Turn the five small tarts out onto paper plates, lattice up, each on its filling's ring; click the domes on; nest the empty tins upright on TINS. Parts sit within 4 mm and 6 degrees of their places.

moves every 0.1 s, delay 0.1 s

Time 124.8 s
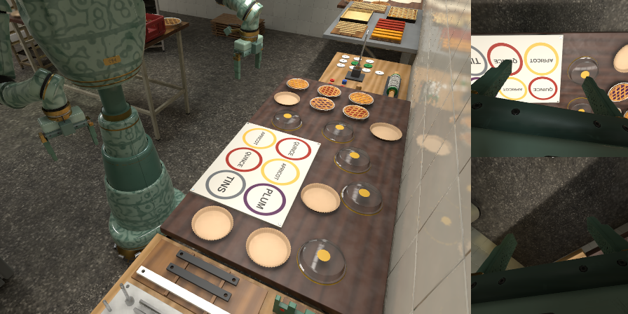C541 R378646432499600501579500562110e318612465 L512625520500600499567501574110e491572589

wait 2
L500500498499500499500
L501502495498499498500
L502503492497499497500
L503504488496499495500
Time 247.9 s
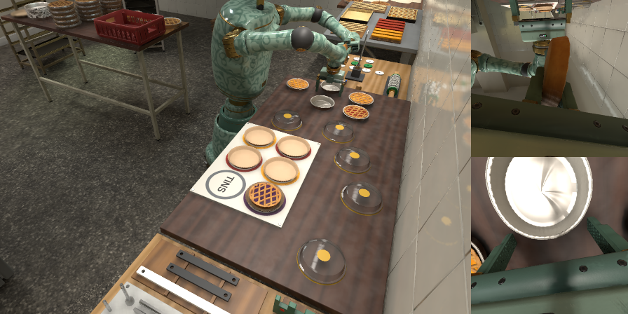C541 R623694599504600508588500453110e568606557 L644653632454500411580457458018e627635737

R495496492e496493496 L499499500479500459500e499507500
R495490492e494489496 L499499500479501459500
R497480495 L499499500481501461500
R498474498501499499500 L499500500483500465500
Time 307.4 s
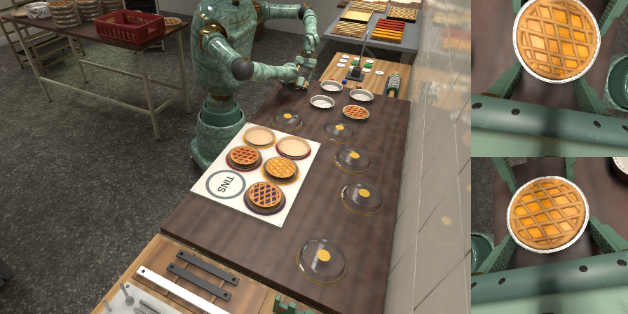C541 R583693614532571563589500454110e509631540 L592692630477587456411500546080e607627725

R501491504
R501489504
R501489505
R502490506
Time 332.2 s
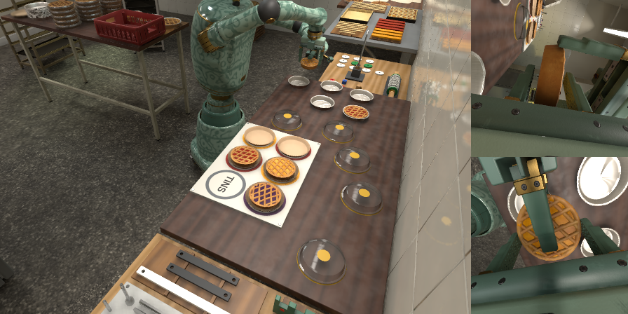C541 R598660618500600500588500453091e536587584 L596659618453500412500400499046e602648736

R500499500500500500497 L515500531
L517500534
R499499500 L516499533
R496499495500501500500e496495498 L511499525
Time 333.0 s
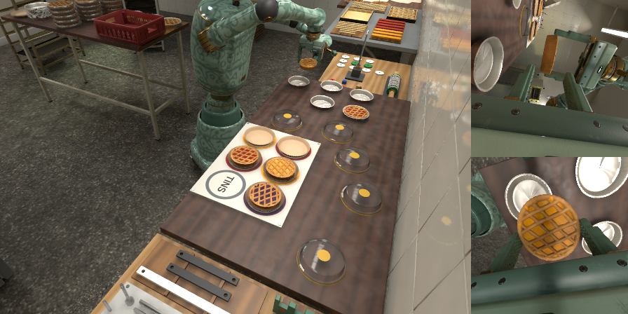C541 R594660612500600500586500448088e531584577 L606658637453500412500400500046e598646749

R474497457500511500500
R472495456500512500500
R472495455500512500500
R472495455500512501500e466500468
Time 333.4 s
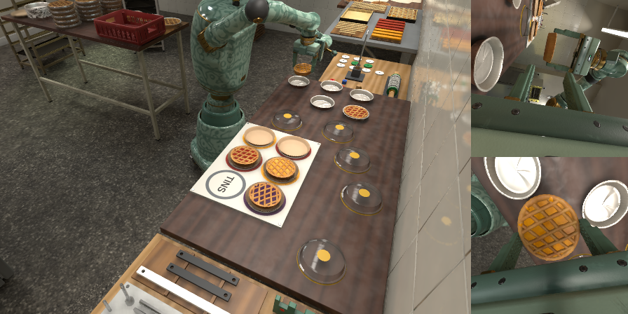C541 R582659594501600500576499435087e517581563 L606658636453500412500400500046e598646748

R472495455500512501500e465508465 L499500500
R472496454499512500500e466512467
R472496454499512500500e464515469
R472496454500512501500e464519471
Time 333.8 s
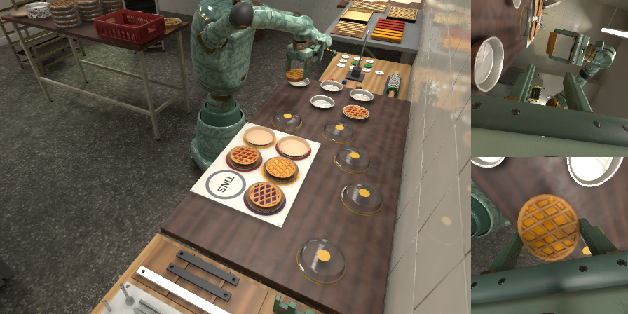C541 R570657574501600500563499422087e501586549 L606658636453500412500400500046e598646748

R472498454500512501500e464517476
R472500454500512501500e464517480
R472500454499512500500e465520482
R472501454499512500500e466523484
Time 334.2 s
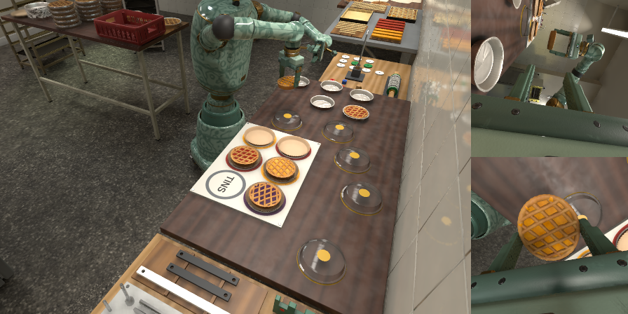C541 R558657555501600501548500412087e485594539 L606659636453500412500400500046e598646748

R472502454499511501500e468520488
R472503454500512501500e471522490
R472503453500512500500
R472504454500512501500e475518495
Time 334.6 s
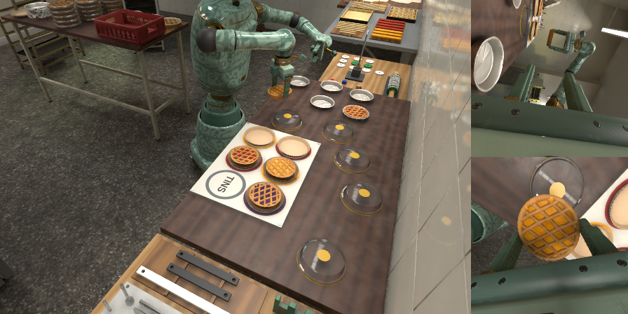C541 R546659535501600501532500405087e471603535 L606658636453500412500400500046e598646748

R473504455499512501500e479515497
R475508459499511501500
R477514463499509500500
R480522468500508500500e487517498
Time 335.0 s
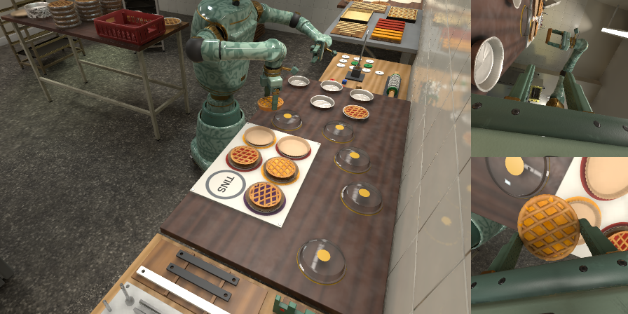C541 R534662517501600500516500401087e463610534 L606658636453500412500400500046e598645748

R484527473500507500500e492517498
R488528479499506501500e494514498
R491524485499504500500e497510499
R493517490500503500500
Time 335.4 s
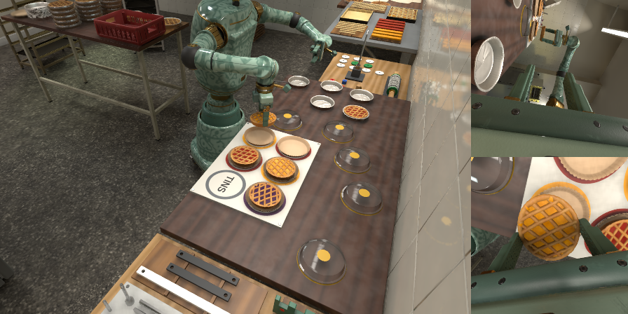C541 R528674507500600500507500400087e460616533 L606658636453500412500400500046e598645748

R495511494
R498505497
hold
hold
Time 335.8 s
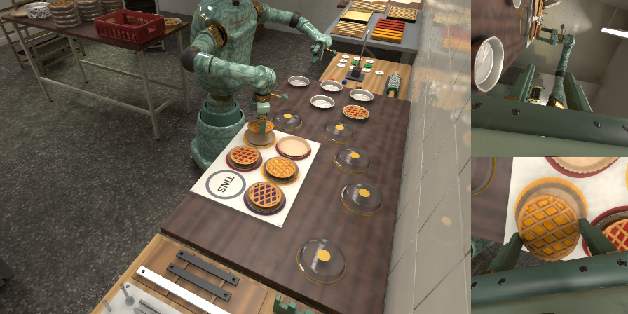C541 R526678504500600500505500400087e460617533 L606658636453500412500400500046e598646748

hold
R499506500
R499513499
R498518499
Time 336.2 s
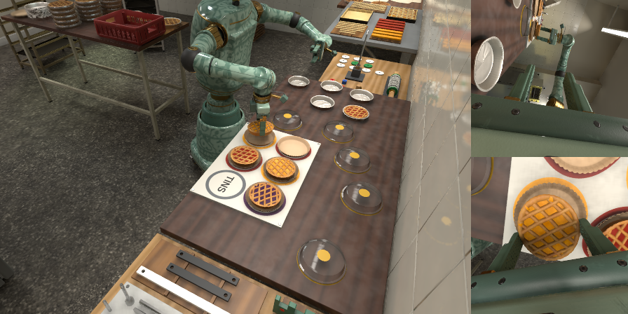C541 R526681504500600500505500400087e460618533 L606658636453500412500400500046e598646748

R499519499
R499515500
R500508500
hold
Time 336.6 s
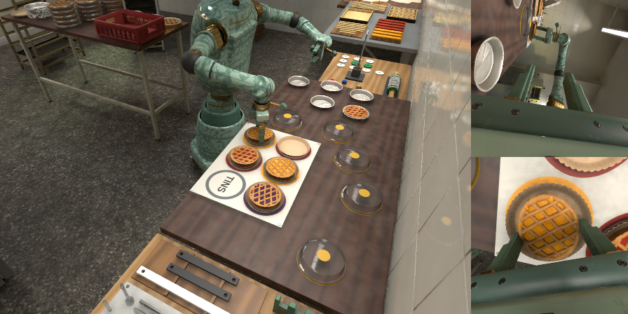C541 R526688504500600500505500400087e461619533 L606658636453500412500400500046e598646748

R500500501500500500519
R499499501
hold
hold
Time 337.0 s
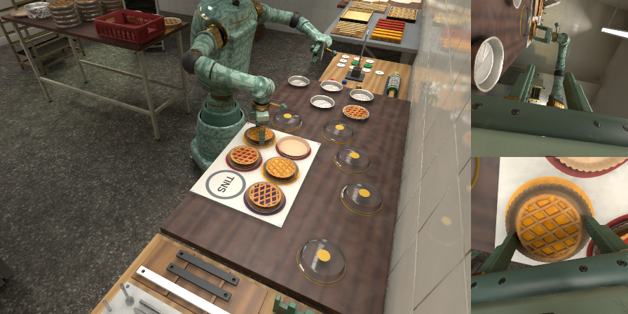C541 R526688504500600500505500400106e461620533 L606658636453500412500400500046e598645748

hold
R500498500
R500495500
R500492500
R499489501500500500504
R499486501
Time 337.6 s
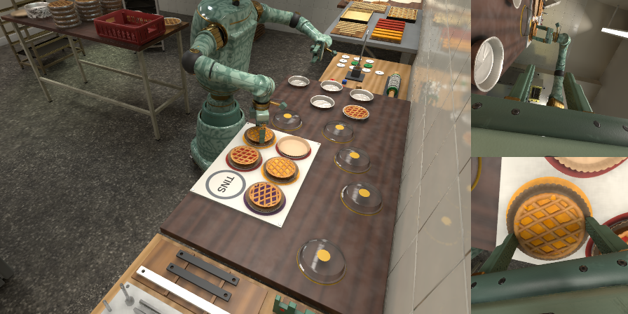C541 R526686504500600500505500400108e460619533 L606658636453500412500400500046e598646748

R499485500
R500490500
hold
hold
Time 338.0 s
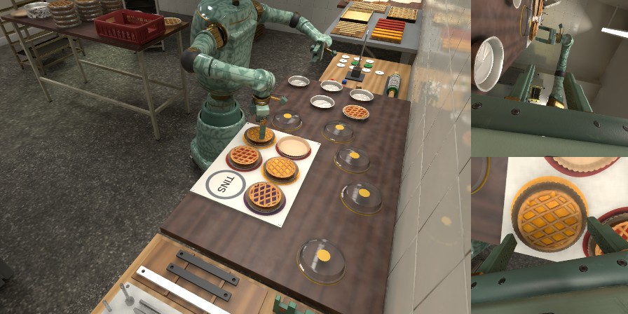C541 R526681504500600500505500400110e460618533 L606658636453500412500400500046e598646748

hold
R503499504500499499500 L500500499500501496534
R508498508501497498500 L502502497501503492500
R516497515503494496500 L504504494502506487500
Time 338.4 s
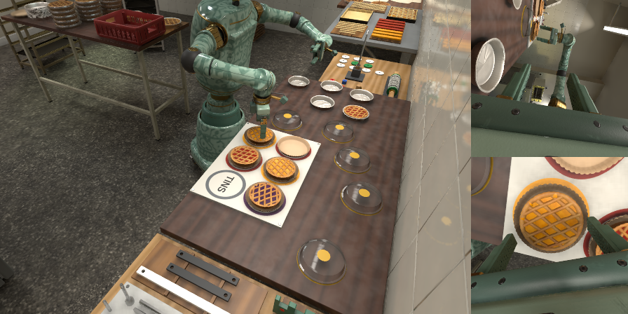C541 R527680505502600501507501400110e460618533 L606659636451504413494400499080e599645747

R525497522504491495500 L505505491503508482500
R533496530505487493500 L506507488504510476500
R539496536506485492500 L508509486504512471500
R542495538507485491500e522494499 L509509486504513469500e513478469
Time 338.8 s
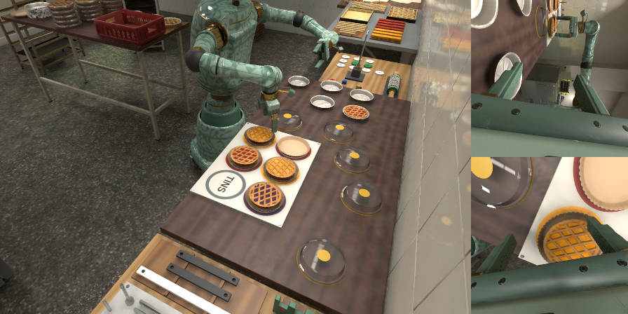C541 R541679517510599509524507403110e467617532 L609662631444525421460408499080e604640737

R542494538507484490500 L510509486505513469500
R542493539507484490500 L511508486505513469500
R542494539508484490500 L512508485505513469500
R542495539508484490500 L513508485505513469500
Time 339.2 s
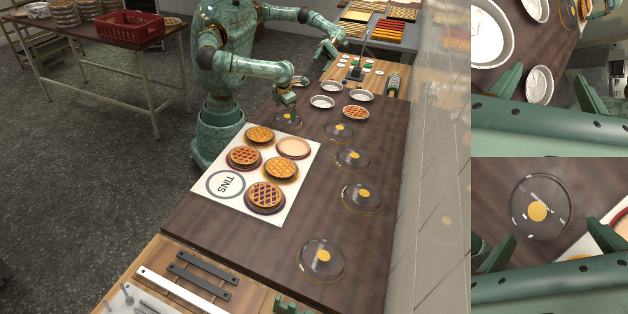C541 R560677534520595523548511413110e478616532 L614666624449556435423436506080e607630724

R541496539507484490500 L513508486504513469500
R541497539507484491500 L513508486504513470500
R541499539507484491500 L513507487505512471500
R541501539507485490500 L512505488504510473500
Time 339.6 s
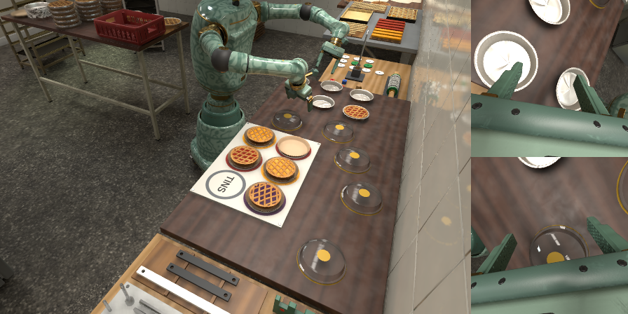C541 R578676550524589538569512428110e493618534 L620670618468579447405475521080e608622713

R541502539507485490500e537511512 L510504489503509478500
R541502538507484490500e540511516 L507502493502507484500
R540503538507484490500e540513519 L505501496501504490500
R539504537507485491500 L502500498
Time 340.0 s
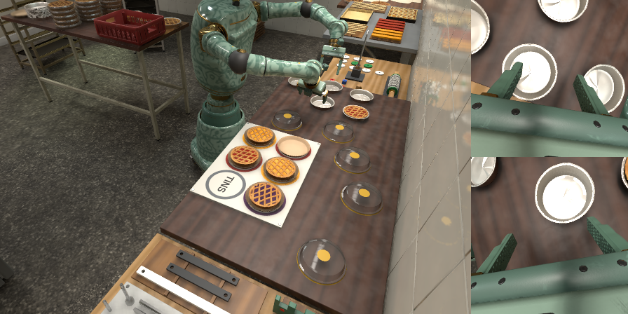C541 R596678566525581553585508448110e511623541 L623672614484586452405499531080e607618709

R536505535507486491500 L500500499500500499500
R532505531506488492500
R526506525504490494500
R518505517503493495500 L499499501
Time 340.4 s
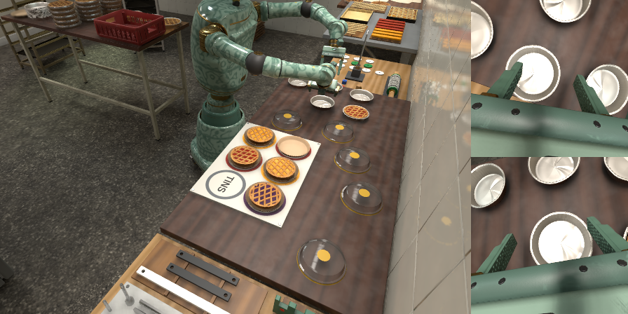C541 R610680579522573565594502466110e527630553 L624672614485586452405500531080e607618708

R511503510502496497500
R504501504
R501499502500500499500
hold
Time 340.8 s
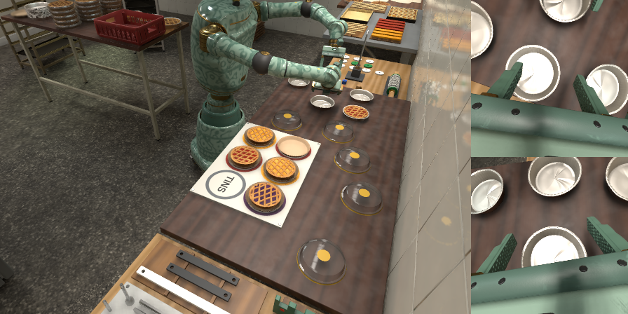C541 R614681582522571567595500469110e531632557 L624672614485586452405500531080e607618709

hold
hold
B501499500
B503498500
B505497500
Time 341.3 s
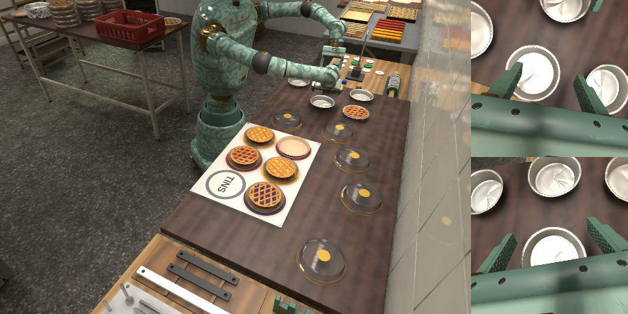C541 R614681582522571567595500469110e531632556 L624672614485586452405500531080e607618708

B507495500
B508494500
B510493500
B512491500
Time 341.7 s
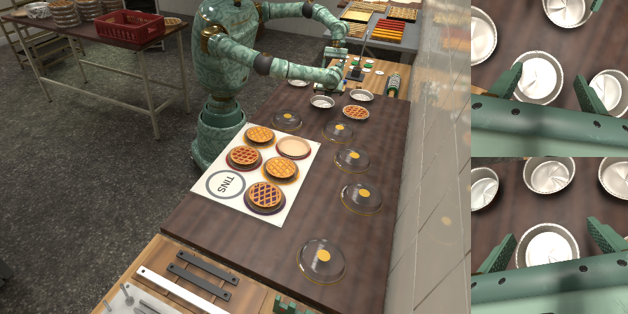C541 R616681578522571567595500469110e533632552 L626672610485586452405500531080e609618704

B514490500
B515490500
B516489501
B517488501
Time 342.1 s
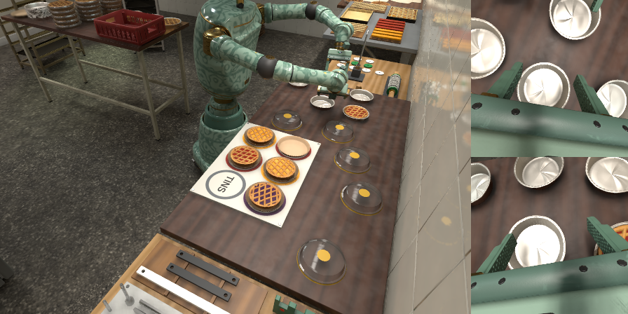C541 R619681571522571567595500469110e536632545 L630672603485586452405500530080e613618697

B518487500
B519486500
B520486500
B520486500
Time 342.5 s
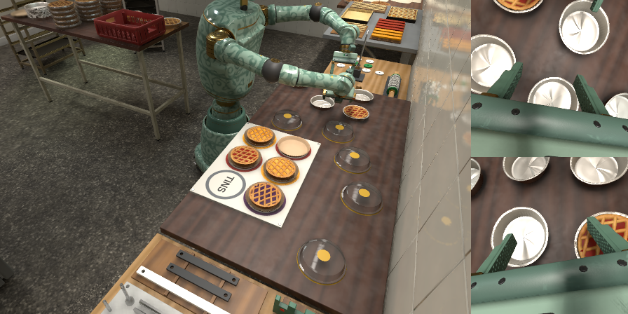C541 R624681562522571567595500469110e541632536 L634672594485586452405500530080e617618688

B520486500
B520486501
B519486501
B519486500
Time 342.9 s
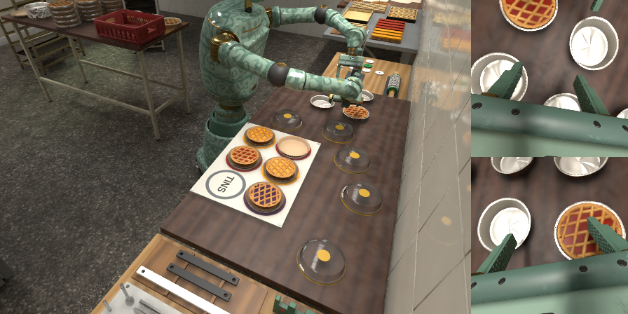C541 R629681553522571567595500469110e546632527 L639672585485586452405500530080e622618679

B519487500
B518488500
B516489500
B515489500
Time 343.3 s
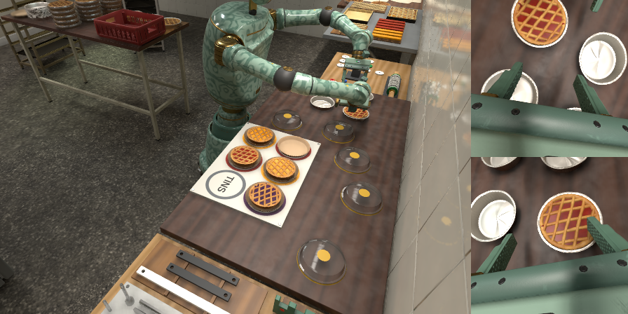C541 R634681544522571567595500469110e550632519 L644672576485586452405500530080e626618671

B514490501
B512491501
B510493500
B509494500
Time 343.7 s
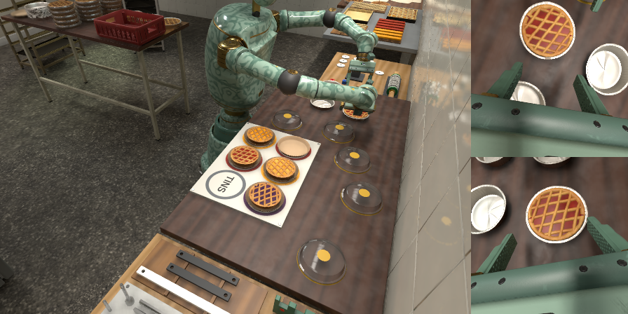C541 R637681538522571567595500469110e554632513 L647672570485586452405500530080e629618665

B507495500
B505496500
B503498500
hold
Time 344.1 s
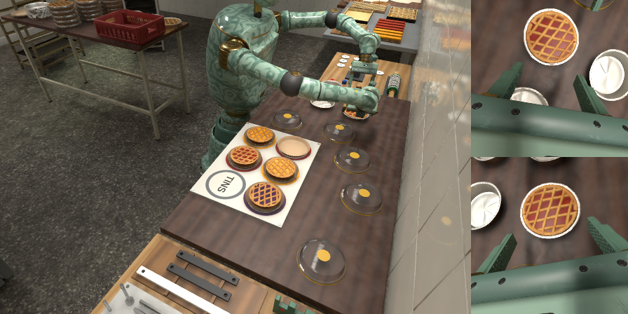C541 R638681536522571567595500469110e555632510 L648672568485586452405500530080e631618662

hold
hold
L499499500
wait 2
R500504501 L499506499
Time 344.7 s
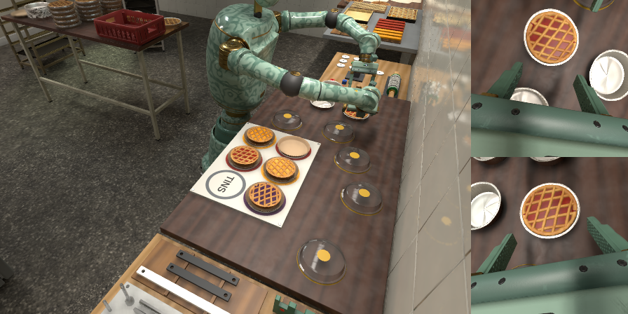C541 R638681536522571567595500469110e555632510 L648672568485586452405500530080e631618662

R501510503 L499515497
R502517505 L499525495
R503522507 L499531495
R503520509501500500500 L498532494
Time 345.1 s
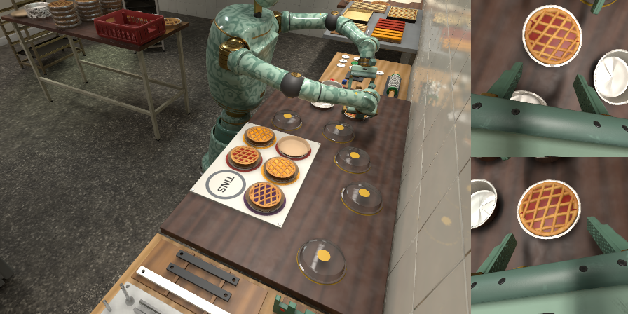C541 R639687538522571567595500470110e557636513 L647680566485586452405500530080e631624660

R503516510 L498527493
R503511510500500500500 L497519491
R502506510 L497513491
R501502507 L497507493
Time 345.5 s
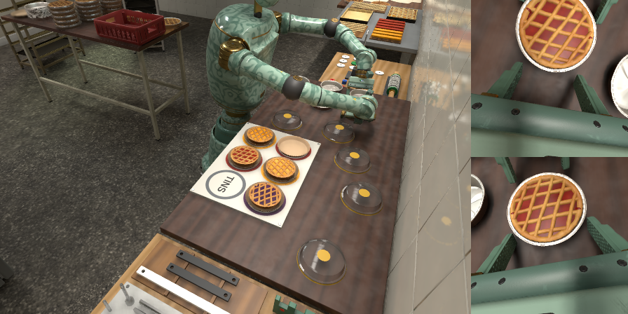C541 R640693541521571568595500470110e559639516 L647690563485586452405500530080e630629656

R501502507 L498502495
hold
hold
hold
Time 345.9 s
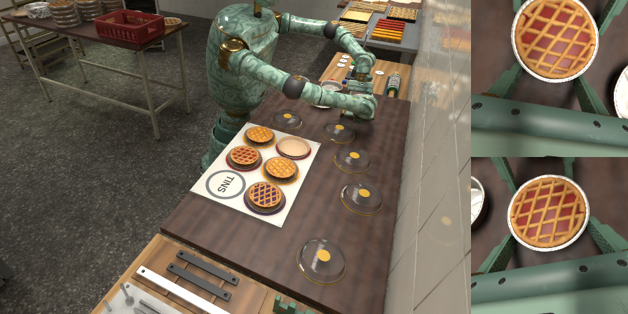C541 R640693543520571568596501470110e559639516 L646692561485586452405500530080e630630654

hold
L500500500501500500500
hold
R502501502
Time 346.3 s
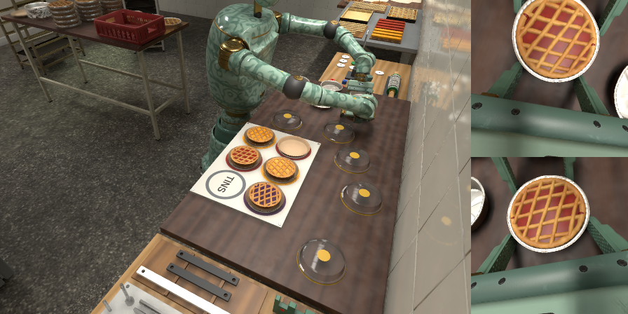C541 R640693543520571568596501470110e559639516 L646692561485587453405500530080e630630654

R502499503 L500499501
R502496504
R501493504
R500490504
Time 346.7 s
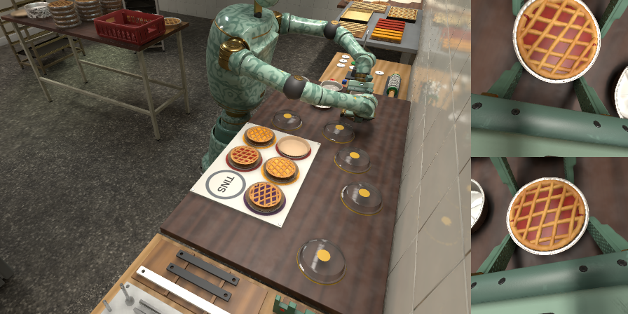C541 R641692544521571568595501470110e559638516 L646692561485587453405500530080e630630654

R500489504
R501490505
R501491507
R501492509
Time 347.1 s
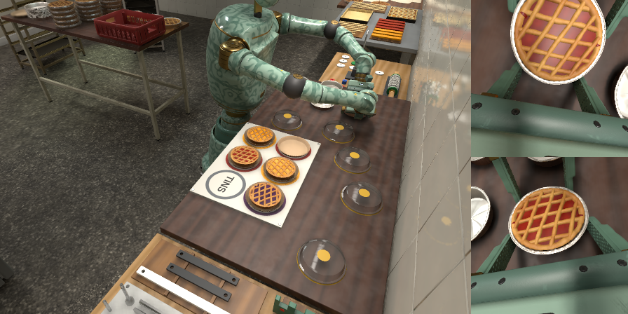C541 R641689546521571567595500470110e558636515 L646692561485587453405500530080e630630654

R502493509
R502495510
R502497510
R502500510
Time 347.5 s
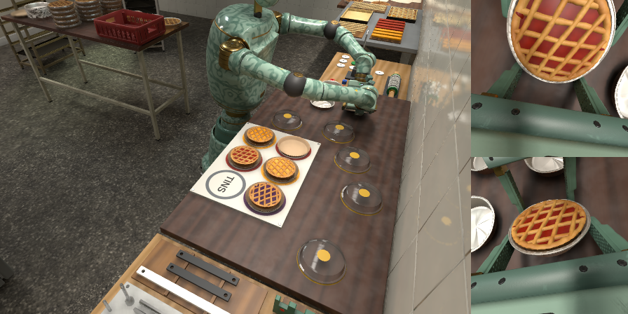C541 R642686549522571567595500470110e559635516 L646692561485587453405500530080e630630654

R502502510
R501503509
R501503507
R500502505
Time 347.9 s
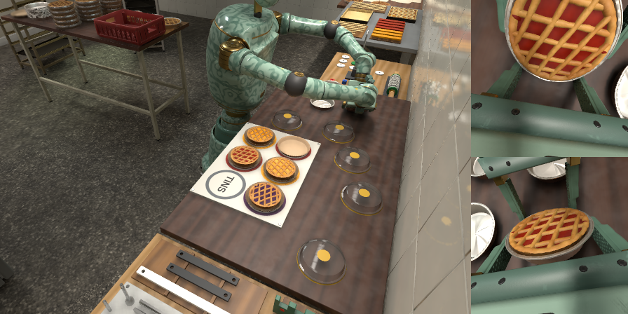C541 R644687553522571567595500469110e560636517 L646692561485587453405500530080e630630654

hold
hold
R499500500500500500497
hold
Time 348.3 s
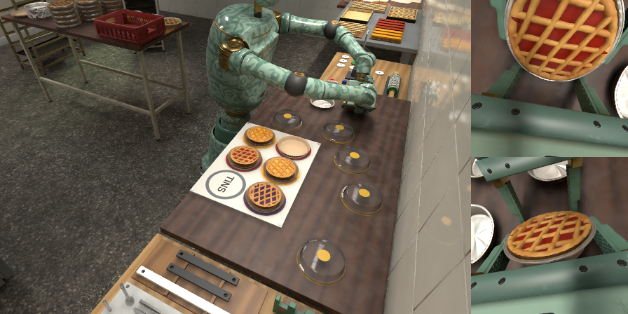C541 R644687554522571567595500470110e560636517 L646692561485587453405500530080e630630654

hold
R499500501500500500496
R499500501500500500509
R499500500500499500497
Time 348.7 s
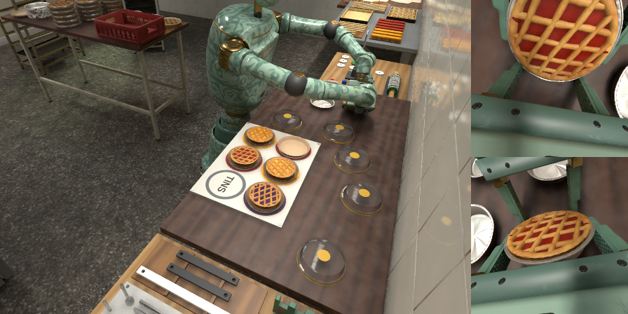C541 R644687554522570567595500469107e560636517 L646692561485587453405500530080e630630654

hold
hold
R500499501500500500496
R500499501500500500509
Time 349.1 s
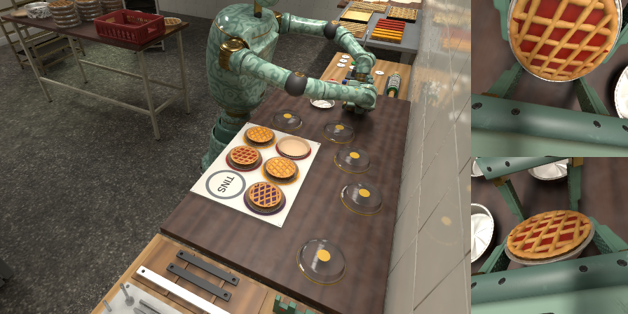C541 R644687553521570568595500470106e561636518 L646692561485587453405500530080e630630654

hold
hold
R499499500500500500504 L501496505
L502492510
L503487516499499501500
